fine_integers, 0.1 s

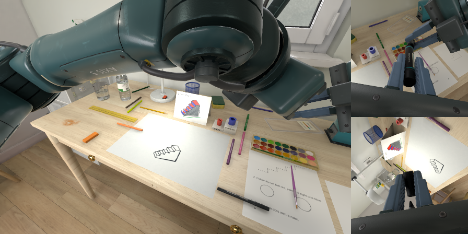R 395 -255 269, 66 39 -64, -70 1 -71, 16. L 345 -169 332, 50 -70 -51, -86 -46 -22, 15. Base. Camera 117 0 441, 82 0 -57, 0 -100 0
39497,-25544,26933,-17430,14918,-3449,1592,34450,-16928,33200,20365,-13992,13248,1529,0,0,0

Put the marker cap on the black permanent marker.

39497,-25541,26927,-17432,14919,-3448,4,34398,-16978,33057,20362,-13997,13251,30,-7,-7,0
